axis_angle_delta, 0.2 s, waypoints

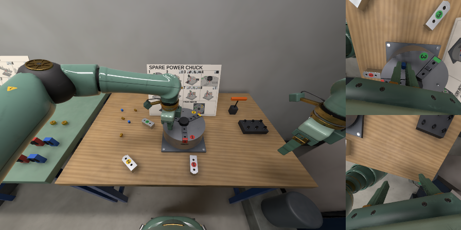R 349 -384 197, 0 0 -100, 52 -86 0, 80. L 483 15 119, 0 -1 -100, 99 -17 0, 13. Base. Camera 153 1 537, 69 1 -72, 1 -100 0

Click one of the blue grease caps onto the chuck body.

right position: 0.0 0.0 0.0
left position: 0.0 0.0 -0.5; rotation: -0.47 -0.87 0.17 0.1; gripper: 0.0
base: 0.0 0.0 0.0
